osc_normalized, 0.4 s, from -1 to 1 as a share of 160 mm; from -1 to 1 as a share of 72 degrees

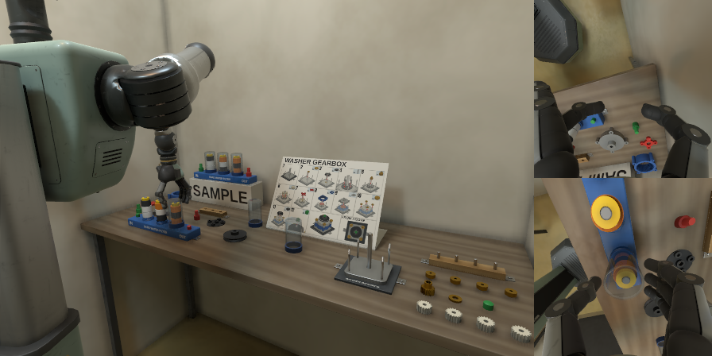R 548 8 952, 3 -2 -100, 86 -50 3, 63, tips 0 -41 145, 23 38 147, 0 39 147, -23 39 147. L 580 403 987, -1 0 -100, 67 74 0, 48, tips 0 34 129, 23 -101 131, 0 -32 131, -23 -100 131. Base. Camera -493 -546 1291, 96 18 -22, 18 -98 -3

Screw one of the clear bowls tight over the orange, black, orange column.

[-0.005, 0.003, -0.004, -0.002, 0.001, -0.011, 0.17, 0.000, 0.033, 0.000, 0.000, -0.033, 0.000, 0.000, -0.029, 0.000, 0.000, -0.031, -0.001, 0.000, 0.000, 0.000, 0.000, 0.000, 0.000, 0.23, 0.000, 0.000, 0.000, 0.000, 0.000, 0.000, 0.000, 0.000, 0.000, 0.000, 0.000, 0.000, 0.000, 0.000, 0.000]
